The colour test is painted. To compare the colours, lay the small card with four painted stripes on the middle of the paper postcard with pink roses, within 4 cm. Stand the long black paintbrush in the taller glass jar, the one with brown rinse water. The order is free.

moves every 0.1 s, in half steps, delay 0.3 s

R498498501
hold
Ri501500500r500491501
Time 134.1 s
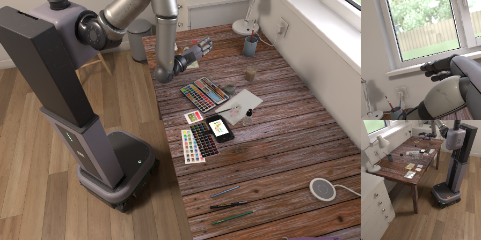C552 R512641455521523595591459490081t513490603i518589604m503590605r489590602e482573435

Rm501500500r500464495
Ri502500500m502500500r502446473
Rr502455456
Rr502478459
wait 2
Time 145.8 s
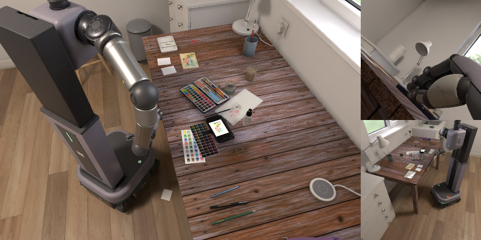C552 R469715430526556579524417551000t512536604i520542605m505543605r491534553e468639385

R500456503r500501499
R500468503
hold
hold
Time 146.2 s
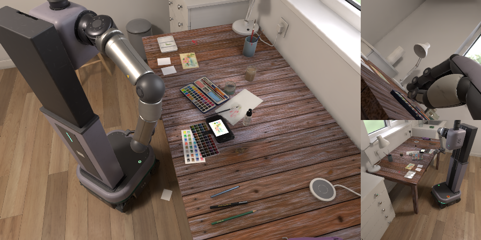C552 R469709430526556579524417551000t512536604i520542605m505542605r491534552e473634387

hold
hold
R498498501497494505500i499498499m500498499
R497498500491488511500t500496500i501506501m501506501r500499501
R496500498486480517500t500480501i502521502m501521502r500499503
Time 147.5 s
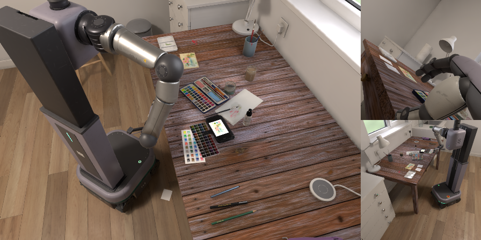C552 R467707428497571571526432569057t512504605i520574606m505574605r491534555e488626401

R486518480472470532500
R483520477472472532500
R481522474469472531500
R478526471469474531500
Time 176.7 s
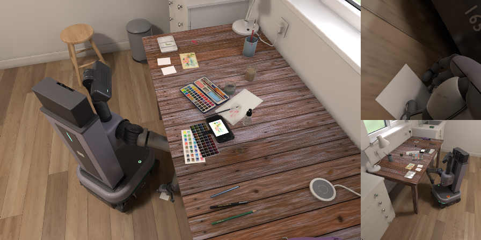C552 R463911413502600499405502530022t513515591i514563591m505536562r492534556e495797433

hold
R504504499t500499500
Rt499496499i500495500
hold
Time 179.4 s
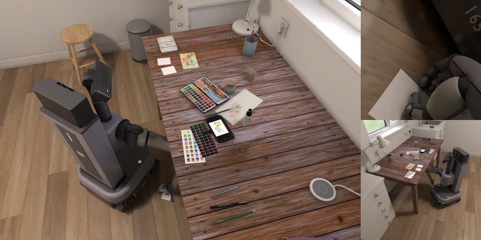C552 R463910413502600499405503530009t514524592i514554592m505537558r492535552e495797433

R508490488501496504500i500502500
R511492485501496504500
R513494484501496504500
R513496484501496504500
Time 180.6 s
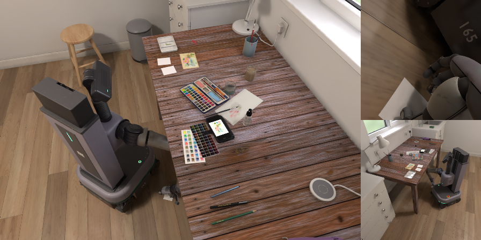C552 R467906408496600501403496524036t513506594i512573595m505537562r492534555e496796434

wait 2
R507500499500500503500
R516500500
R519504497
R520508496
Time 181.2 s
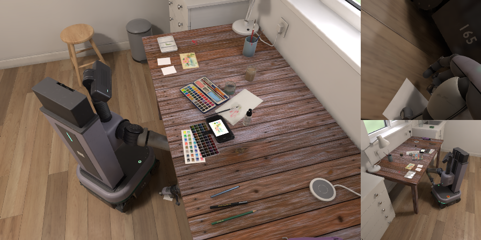C552 R468906407495600501403495523036t513506594i512573595m505537562r492534555e495796434

R515512496
R510514499
R504512499
hold
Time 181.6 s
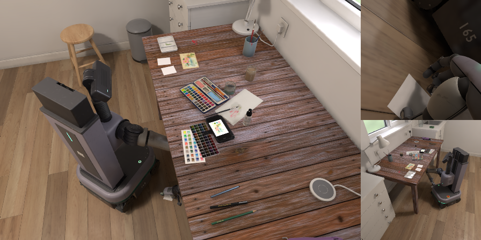C552 R470907406494600501403493523036t513506594i512573595m505537562r492534555e495798434

R497504500
R494502502
R491500502
R491500502
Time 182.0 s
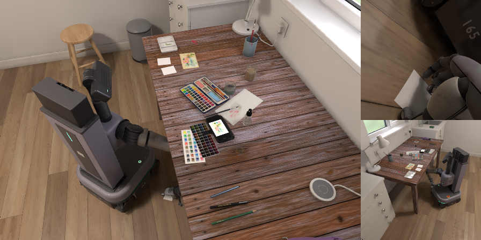C552 R471909406493600501403493523036t513506594i512573595m505537562r492534555e494800435

R494502502499500496500
R496502501498500491500
R497504500498500488500
R498506501497500487500t500501501
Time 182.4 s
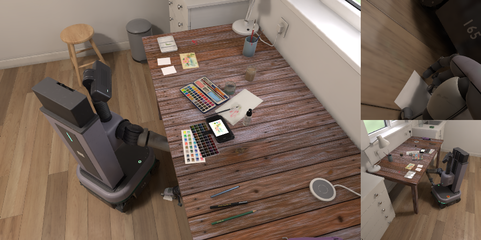C552 R470909406494600501403494523037t513506594i512573595m505537562r492534555e494800435

R498506501
R498506501
hold
Rt500501500
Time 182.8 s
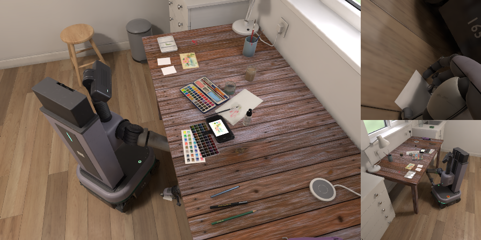C552 R470909406499600500403499524036t513506594i512573595m505537562r492534555e494799434

R501506502
Re498504494
hold
hold
Ri501500501
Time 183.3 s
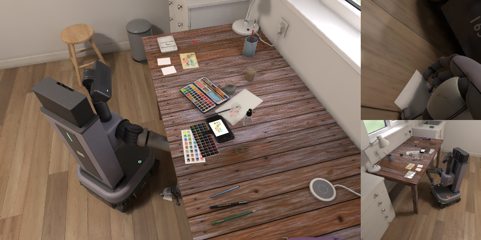C552 R470910406501600500403501524037t513506594i512573594m505537562r492534555e495798434

hold
Rt500503498i500496497
Rt500503500i500497500
Rt500507500i501492499m500500498r500500499
Rt500512499i501488498m500500497r500500497
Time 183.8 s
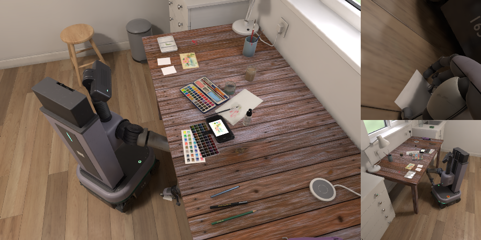C552 R470910406501600500403501524036t513506594i513573594m505537562r492534555e495798433

Rt501513498i502487497
Rm500500497
Rt501510496i501494497m500500497r500500498
Rt500505498i500497499r500500498
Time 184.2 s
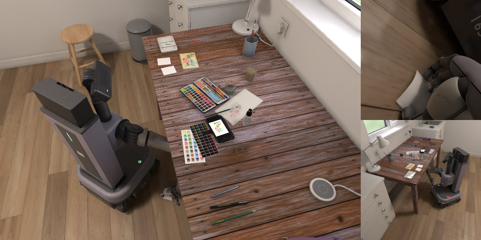C552 R470910406502600500403502524032t513508593i513568593m505537561r492534554e495798433

Rt500504498m500500498r500500498
Rt501502499m500500498r500500498
Rm500500498r500501499
Ri500499501m500500499
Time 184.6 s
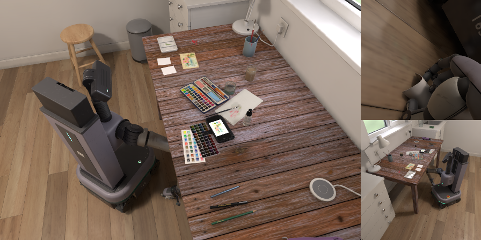C552 R470910407501600500403501523019t513517590i514560590m505537557r492534551e495798433

Rt500501500m500499502r500501501
Rr500500502
Ri500500501m500499503r500500502
Rt499500500i500501500m500500504r500499504
R500498500t500499500m500500505r500499504
R500494500i500501500m500501505
R498490501t500499499m500501505r500500502
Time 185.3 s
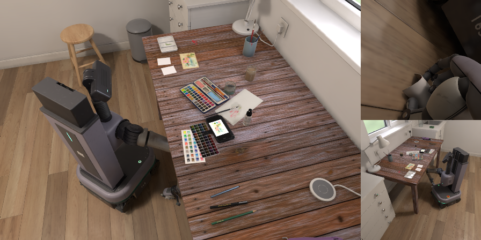C552 R470910407501600500403501523018t514518591i514561591m505536557r492535551e495798433

R500486500t499500499
R500482500m500500503
R500478500
R500472500m500500499
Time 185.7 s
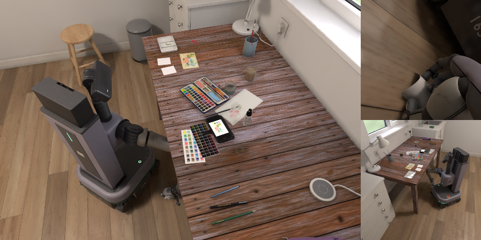C552 R470910407501600500403501524021t514516591i514563592m505537562r492534555e495798433

R500466500
R500462500t500501500i500498500
R500464500
R500474500i500498499
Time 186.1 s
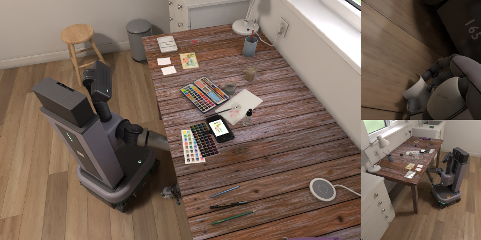C552 R470907407501600500403501523022t513516590i514563592m505537564r492534556e496794433

Ri500498499
hold
hold
hold
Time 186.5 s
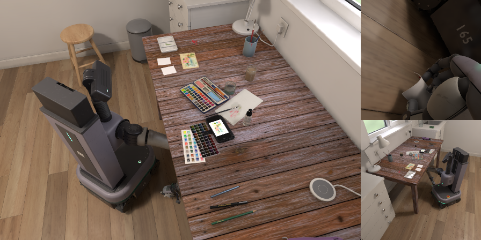C552 R470901407501600500403502523021t513516590i514563592m505537563r492534556e497789432

R500498500t500497500i499503500
Ri499504500
Rt500497500i499504500
hold
Ri500501500
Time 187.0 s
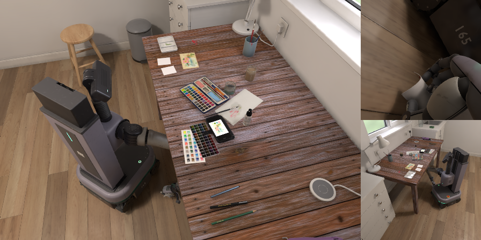C552 R470901407501600500403501523023t513515591i513564591m505537563r492534556e498788432

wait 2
Rt500500501i500501502
Rt501497506i499505508
Rt502489512i499514512
Rt500481512i500518510
Rt500481507
Rt499488502
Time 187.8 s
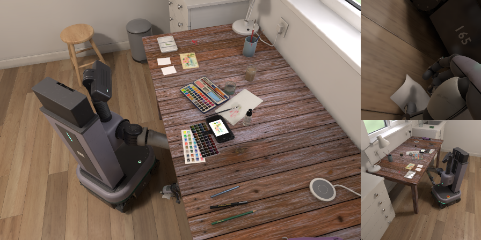C552 R470900407501600500403501523028t513512592i513568594m505537563r492534556e498788432

Rt499495499i501504500
Rt499498499
Ri500502500
hold
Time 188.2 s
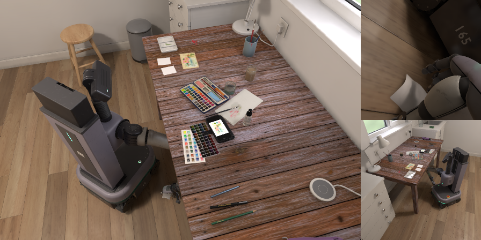C552 R470901407501600500403501523057t514492604i513586604m505537563r492534556e498788432

Rt499512501i499488501
Rt500517501i500488501
Rt500516501i500489501
Rt500513500i500488500
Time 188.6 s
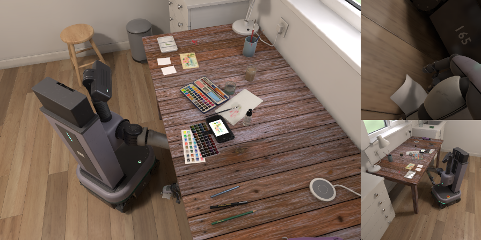C552 R470901407501600500403501523060t513490603i513589604m505537563r492534556e498788432

Rt500514500i500487500
Rt500515500i500489500
Rt500511500i500488500
Rt500501500i500495500
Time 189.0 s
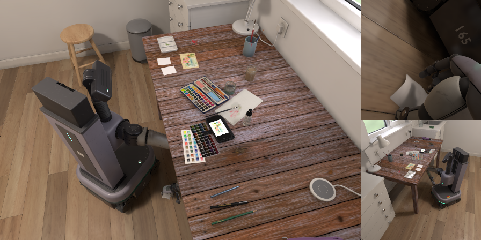C552 R470901407501600500403501523038t513506604i513576605m505537563r492534556e498788432

Rt501510497i502485497m500500498r500500499
Rt500502500i500495500m500500499r499500500
Rr499500500
Rt500505499i500495499r500500499
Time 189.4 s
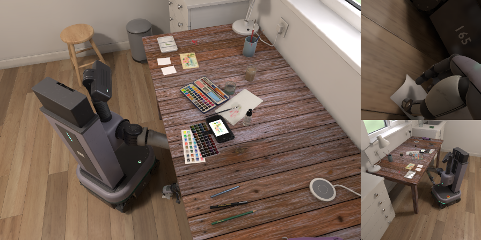C552 R470901407501600500403501523016t513520604i513561606m505537563r492534556e498788432

Rt502520493i503480492m500500498r500500498
Rt500499500i500502500m500500501r501500500
Rt499494502r500500501
Ri498512504
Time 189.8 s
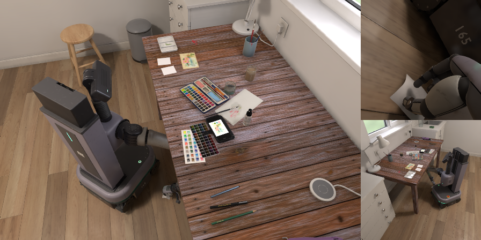C552 R470901407501600500403501523009t513524604i513554605m505537562r491534555e498788432

hold
hold
hold
hold
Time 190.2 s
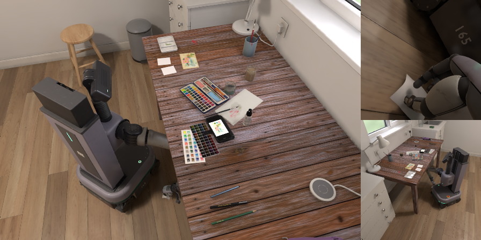C552 R470901407501600500403501523006t513526604i513553605m505537562r492534555e498788432

R498498501499506498500
R498496501493520498500
R497496503487542498500
R495494504482570497500e496486461
R494492505475600498500
R494488508469630500500
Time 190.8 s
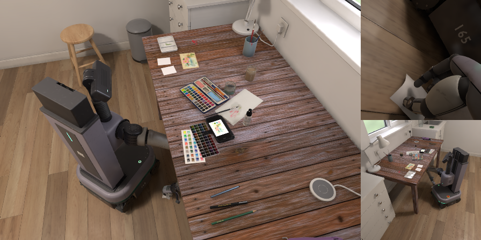C552 R470900407502600499404502527011t513523604i513556606m505537563r491534555e498788432

R496486511465656506500e484470422
R498486513466680513500
R502484514470700520500
R505482512475718526500e461472402
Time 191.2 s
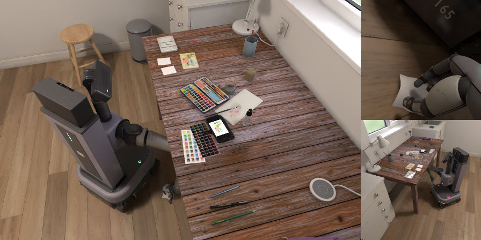C552 R469900407501599488421508560011t513523604i513556606m505537563r491534555e497786425

R511482509485730531500
R513482502494738536500
R514484491507740539500
R512484480515738537500
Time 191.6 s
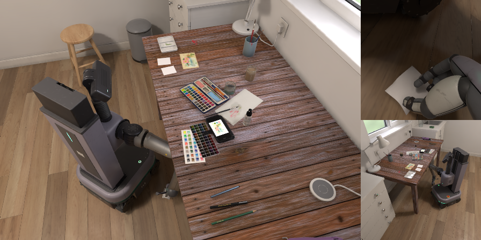C552 R468897408476595480505522598011t513523604i513556606m505537563r491534555e493781411

R505486469521732534500
R495490463524720532500e421492422
R484494459526702528500e425498435
R472498458525680523500e432500447
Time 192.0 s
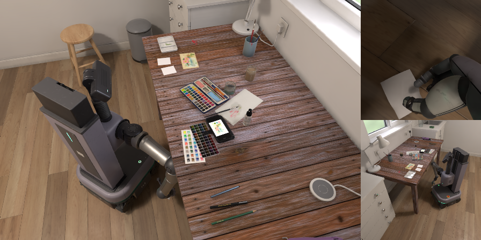C552 R469895410459587526590536523011t513523604i513556606m505537563r491534555e483778396

R466498463523656518500e437504456
R463500471519628516500e449504467
R468500480515598511500e458504475
R476500487509566508500e474502485
